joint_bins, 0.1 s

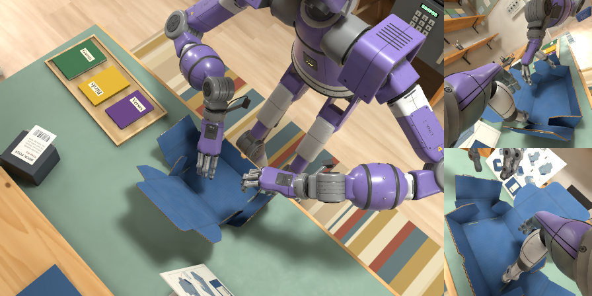R joints 54 36 -57 128 24 -75 37, 395 -24 834, -1 3 -100, 84 54 1, 96, tips 15 -10 123, 21 105 124, 4 105 126, -12 103 122. L joints 32 69 -27 127 90 -35 -34, 396 144 903, 17 -32 -93, -44 82 -36, 51, tips 15 -14 124, 21 -80 125, 4 -80 125, -13 -80 122. Torso joints 430. Base. Camera 961 435 2167, -40 -30 -87, -70 71 7

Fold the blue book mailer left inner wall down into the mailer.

123 132 135 128 133 134 135 255 128 128 127 128 128 128 128 128 128 128 128 128 136 113 121 135 90 107 164 138 128 128 128 128 128 128 128 128 128 128 128 128 128 128 128 128
